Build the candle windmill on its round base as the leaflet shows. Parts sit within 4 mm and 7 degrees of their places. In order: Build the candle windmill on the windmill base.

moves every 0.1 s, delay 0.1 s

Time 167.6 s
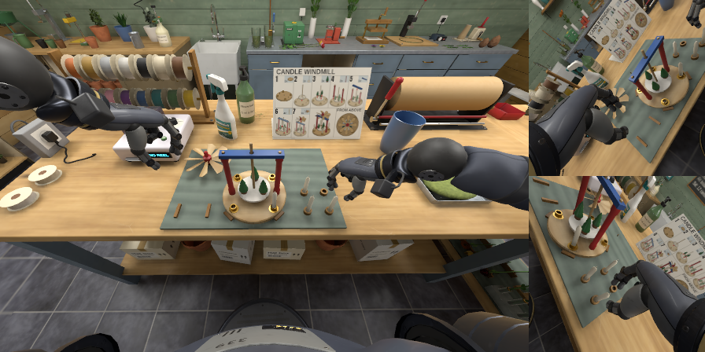C549 R555601322500600501443499582031t515524625i524570626m506570626r490540566l479539559e637549258 L446567321500600500455500411039t515480625i524426625m506426626r490460566l478461560e369549264 E497549

R499529500t500505500i500493500m500494500
R500528500500500500500t500505500i500493500m500494500
R500522500t500504500i500493500m500494500e498500504
R500514500t500504500i500493500m500494500
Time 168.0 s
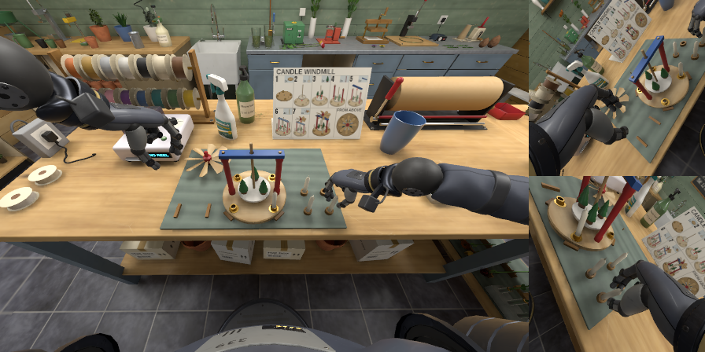C549 R554613322500600500443500582015t515530625i524561626m506562626r490540566l479539559e636552260 L446567321500600500455500411039t515480625i524426625m506426626r490460566l478461560e369549264 E497549

R500507500t500505500i500493500m500494500
Rt500505500i500493500m500494500
Rt500505500m500494499
Rt500503499i499496499m500498499
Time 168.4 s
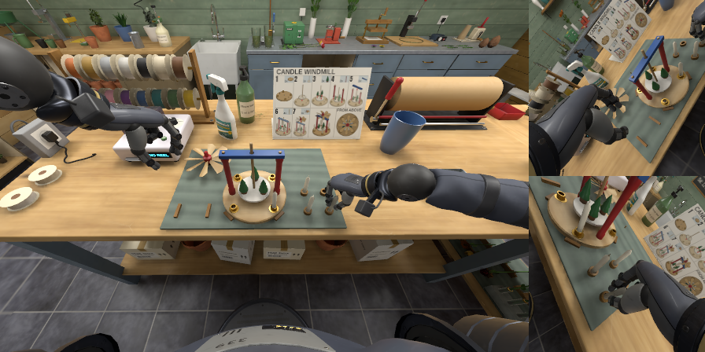C549 R554616322500600500443500582005t515534625i525554627m506555626r490540566l479539559e636551261 L447567321500600500455500411039t515480625i524426625m506426626r490460566l478461560e369549264 E497549

Rt500506498i499497498m500498498r500500498l500501498
R500499500m500499498r500500497
R500495500l500500497
R500489500m500498499r500501498l500500498
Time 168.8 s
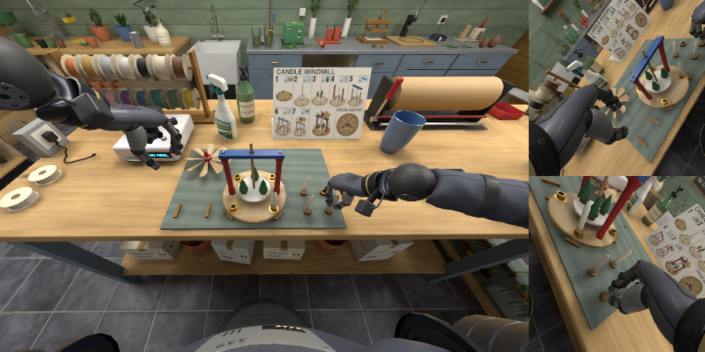C549 R554616322500600500443500582005t515535625i524553626m506556625r490540564l479540558e636551261 L446567321500600500455500411039t515480625i524426625m506426626r490460566l478461560e369549264 E497549

R500487500
R500488500
R500491500t501504499m500497499r500500498l500501499
hold
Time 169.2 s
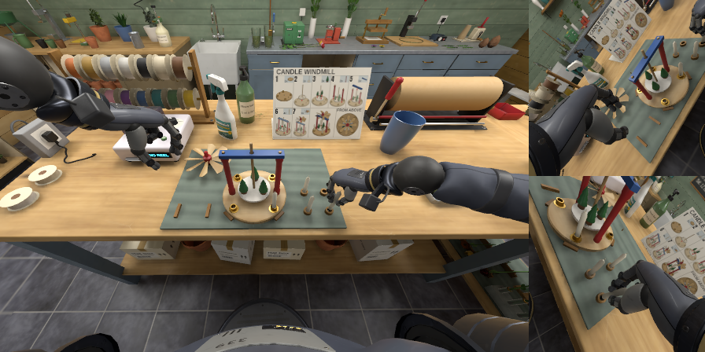C549 R554610322500600500443500582005t515535625i524553626m506556626r490541562l478539556e636551260 L446567321500600500455500411039t515480625i524426625m506426626r490460566l478461560e369549264 E497549

R500499500
hold
hold
R499496508500496499500t502509497i498495498m500495498
R498491518500492499500t502512496i498494498m500494497r500501498l501500498
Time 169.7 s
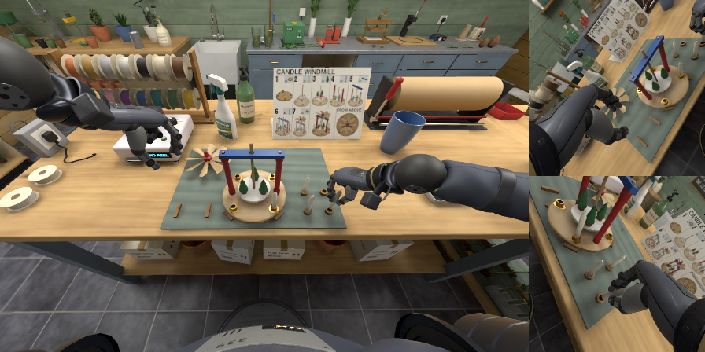C549 R554610322500600500443500582005t515535625i524553626m506556626r490541560l478540555e636550260 L446567321500600500455500411039t515480625i524426625m506426626r490460566l478461560e369549264 E497549

R495488533500490500500l501501498
R490488544500488500500r500501497
R483490547500486499500l500501498
R476491544500485499500r499501498e474486544
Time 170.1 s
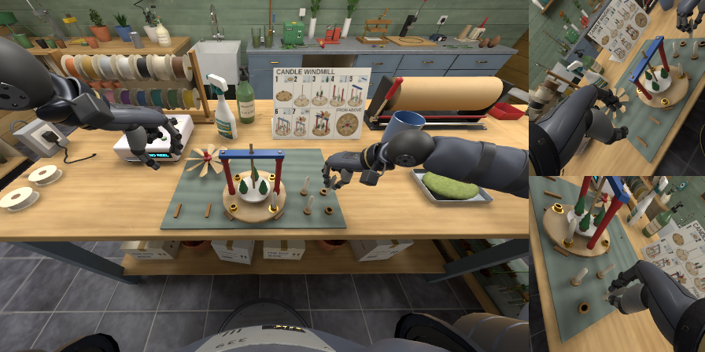C549 R552605335501600500431501573003t515536624i524553626m507556625r490542558l479541553e632547271 L446567321499600500455500411039t515480625i524426625m506426626r490460566l478461560e369549264 E497549

R466492535501484499500
R458494525502483499500
R452497516501483499500
R449499510501485499500
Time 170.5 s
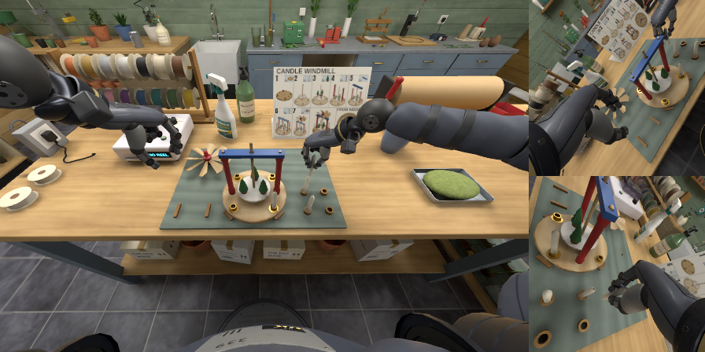C549 R538601351503600501416502554003t515536624i524553626m507556625r490542557l478542552e619542290 L446566321500600500455500411039t515480625i524426625m506426626r490460566l478461560e370548264 E497549

R447502505501486500500e463499532
R449504501501486500500
R462506499501489500500
R477508499501492500500
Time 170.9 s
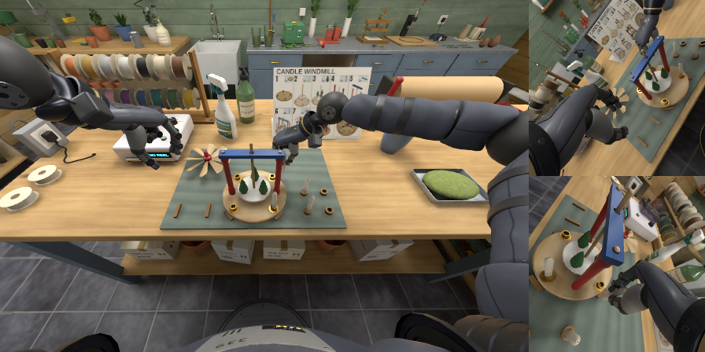C549 R515603354504600502406503533003t515536624i524553626m507556625r490542557l478542552e603543304 L447567321500600500455500411039t515480625i524426625m506426626r490460566l478461560e369548264 E497549

R490508499
R498507500
R501505500
hold
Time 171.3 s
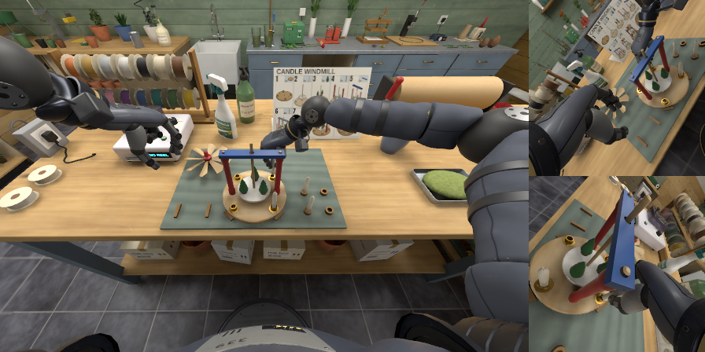C549 R509606354504600503404503526003t515536624i524553626m507556625r490542557l478542552e598545308 L446567321500600500455500411039t515480625i524426625m506426626r490460566l478461560e369548264 E497549

R500501499
hold
hold
hold
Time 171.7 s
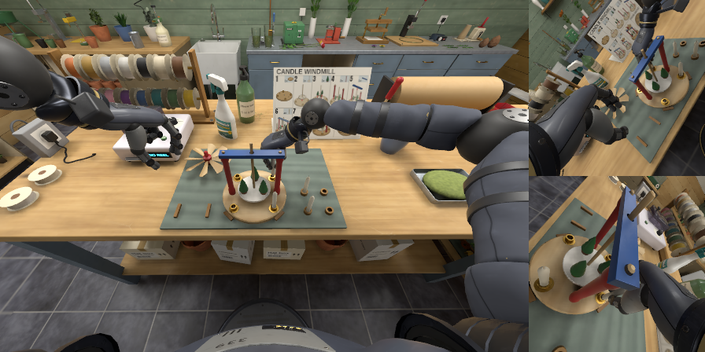C549 R509607354503600504404502526003t515536624i524553626m507556625r490542557l478542552e598546308 L446567321500600500455500411039t515480625i524426625m506426626r490460566l478461560e369548264 E497549

hold
R500500501499500501500
R501500501499500502500
R501500501499500502500
R501500500499500502500
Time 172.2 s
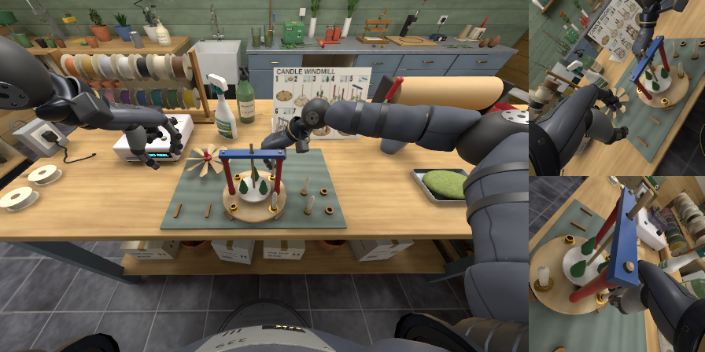C549 R509607354502600503404501526003t515536624i524553626m507556625r490542557l478542552e599546308 L447567321500600500455500411039t515480625i524426625m506426626r490460566l478461560e370548264 E497549

R501502500
R500505500
R500508500
R500509500
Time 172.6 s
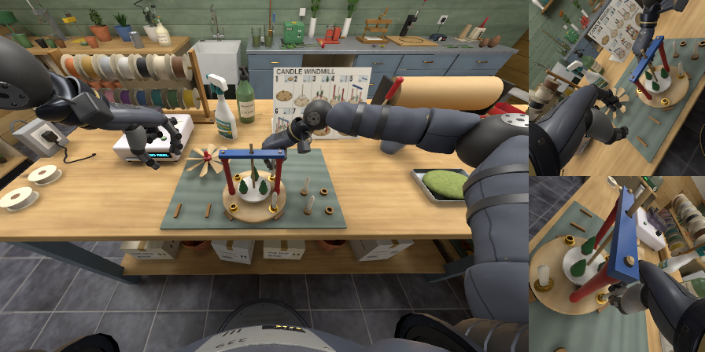C549 R509608354500600502403500526003t515536624i524553626m507556625r490542557l478542552e599548308 L446567321500600500455500411039t515480625i524426625m506426626r490460566l478461560e369548264 E497549

R500509500
R500510500e497501502
R501508500t503511496m499494497r500501499l500500499
R501505500
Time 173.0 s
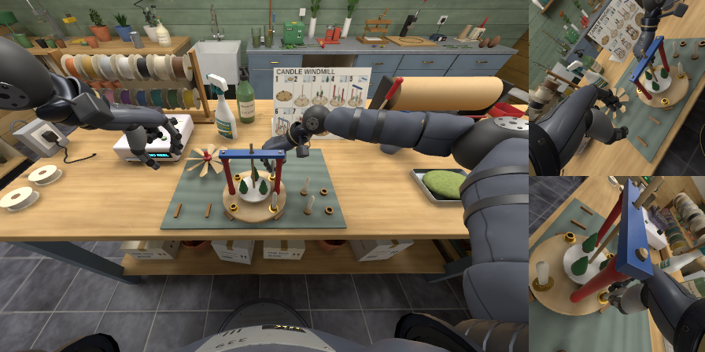C549 R509611354500600502404500526003t515536624i524553626m507555625r490542557l478542552e599549308 L446567321500600500455500411039t515480625i524426625m506426626r490460566l478461560e369549264 E497549

hold
hold
hold
R500501500t501505499i499497499m500497499
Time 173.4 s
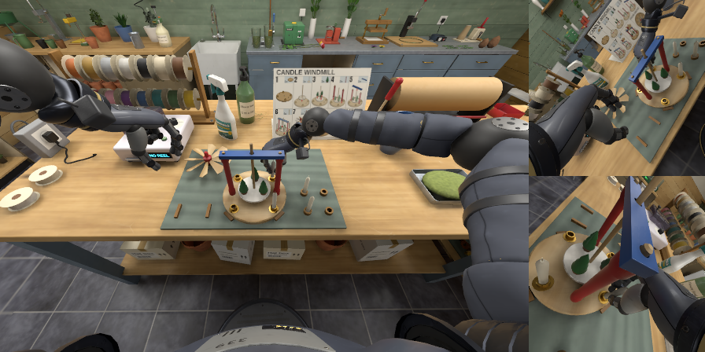C549 R509612354500600502404500526003t516536624i524553626m506555625r490543556l478542551e599549308 L446567321500600500455500411039t515480625i524426625m506426626r490460566l478461560e369549264 E497549

R500500500t499500500i500499500m500499500
Rt500498500i500502500m500502500
R500499500t500498500i500503500m500503500
R500490500t500497500i500504500m500504500
R500479500t500492500i500513500m500509500r500499502l500499501
R500469500t500490500i500515499m500512500r500500504l501497503
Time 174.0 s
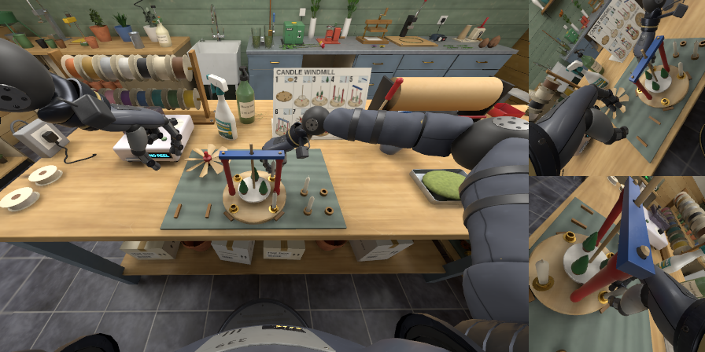C549 R509610354500600502404500526009t516533624i524556626m506558625r490543556l478542551e599549308 L446567321500600500455500411039t515480625i524426625m506426626r490460566l478461560e369549264 E497549

R501464499t499493500i499511499r500499504l501498505
R504471499r500497504e503485496
R509481498i500501500r500497504l500500502
R521486494r500499504l500500502
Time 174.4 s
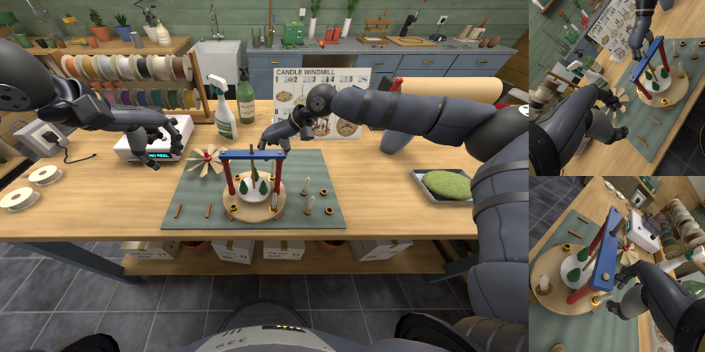C549 R510597354500600502404500526030t515524624i523570625m506570625r490542560l479539555e600543307 L447567321500600500455500411039t515480625i524426625m506426626r490460566l478461560e369549264 E497549

R533489489r500500504
R541496485499500500500r500500502l501500502
R543503482r500500502e532504473
R538511480498500500500l500500502
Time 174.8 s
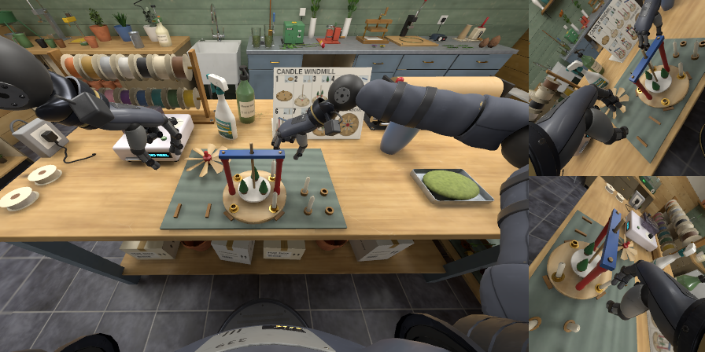C549 R522592350500600502404500526031t515524624i524570625m506570625r490540565l478539557e610542299 L447567321500600500455500411039t515480625i524426625m506426626r490460566l478461560e369548264 E497549

R531516479l500500502
R520516484
R510513491
R503508497
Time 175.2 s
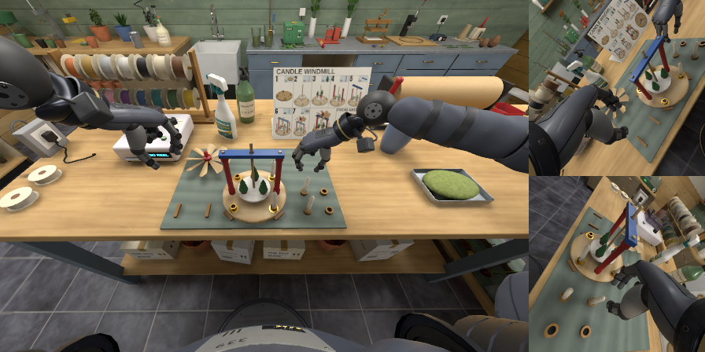C549 R536598342500600500404500527031t515524624i524570625m506570625r490540566l478539559e621545288 L446567321500600500455500411039t515480625i524426625m506426626r490460566l478461560e369548264 E497549

R500504500
hold
R500500500
hold
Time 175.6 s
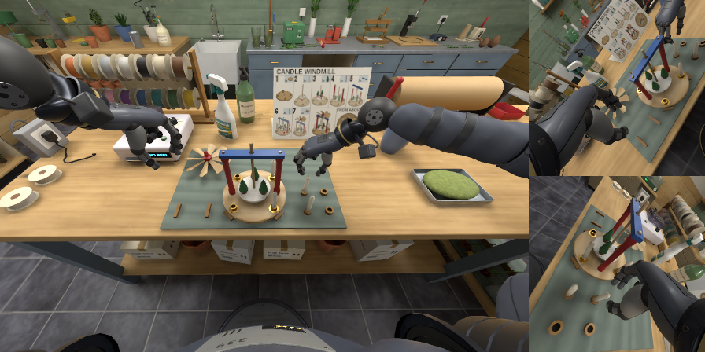C549 R537600341500600500404500526031t515524624i524570625m506570625r490540566l479539560e622546287 L446567321500600500455500411039t515480625i524426625m506426626r490460566l478461560e369548264 E497549

hold
R500511500t500505500i500496500m501495500
R499523500500500501500
R500529500i500496500m500495500
R500529501t500504500i500496500m500495500e498508503
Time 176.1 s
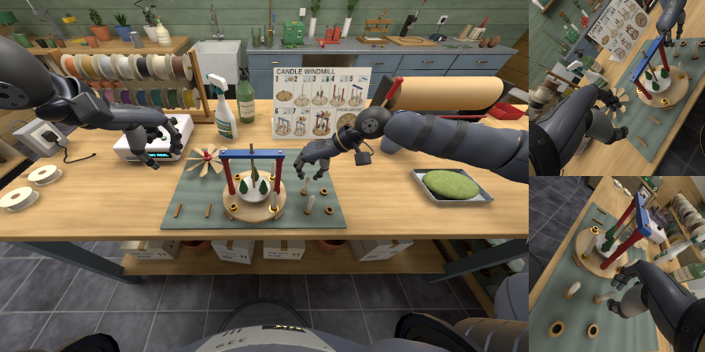C549 R537607341500600500404500526023t515528624i524567625m507566625r490540566l479539560e622549288 L447567321500600500455500411039t515480625i524426625m506426626r490460566l478461560e370548264 E497549

R500523500i500496500m500495500e499505502
R500515499t500503500i500496500m500495500e498504502
R500508499t500504500i500495500m500495500
Rt500504500i500496500m500495500
